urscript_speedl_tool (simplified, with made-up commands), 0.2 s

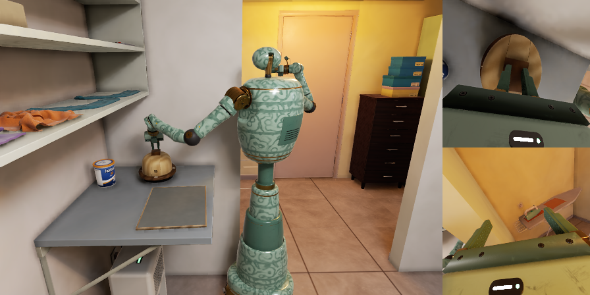R 341 75 2062, -94 7 34, 34 18 92, 110. L -421 520 1625, -7 90 43, 99 0 17, 22. Base. Camera 718, 0 31 95, 100 1 0

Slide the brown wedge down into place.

right: speedl(in_tool([0.000, 0.000, 0.000, 0.00, 0.00, 0.00]), a=5)
right: rq_move(0)
left: speedl(in_tool([-0.002, -0.001, 0.000, 0.03, 0.01, 0.03]), a=5)
left: rq_move(250)
set_base([0.000, 0.000, 0.00])
